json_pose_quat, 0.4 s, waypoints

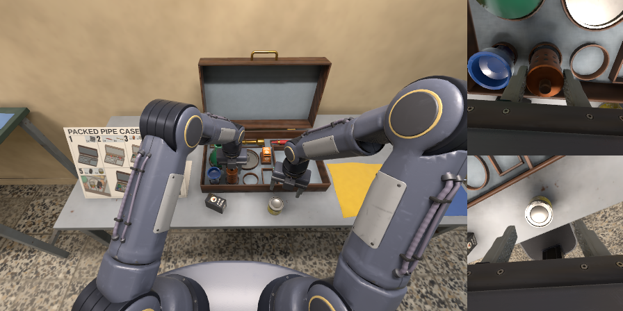R 412 -181 143, 0 0 -100, -33 -94 0, 80. L 533 6 85, 0 0 -100, 0 -100 0, 47. Base. Head 0 52. Camera 49 -1 800, 62 0 -79, 0 -100 0
{"right": {"position": [0.412, -0.181, 0.143], "rotation": [0.001, -0.986, 0.168, 0.002], "gripper": 0.080}, "left": {"position": [0.533, 0.006, 0.085], "rotation": [0.000, 1.000, 0.002, 0.000], "gripper": 0.047}, "base": [0.000, 0.000, 0.000], "head": [0.000, 0.901]}

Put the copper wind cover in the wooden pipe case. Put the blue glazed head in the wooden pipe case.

{"left": {"position": [0.533, 0.006, 0.078], "gripper": 0.044}}
